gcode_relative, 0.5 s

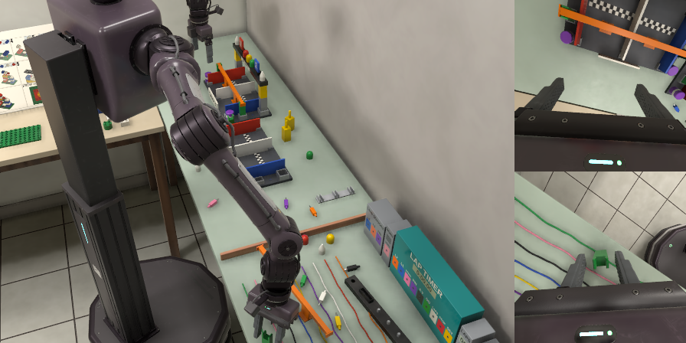R -30 -656 836, -24 -6 -97, -29 96 1, 44. L 548 346 974, 0 0 -100, -18 -98 0, 110. Base. Camera -514 -1220 1963, 49 59 -64, 75 -66 -3

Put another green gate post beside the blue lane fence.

T1 G91 G1 X-0.1 Y0.1 Z0.3 A0.0 B0.0 C-0.2 S9.4
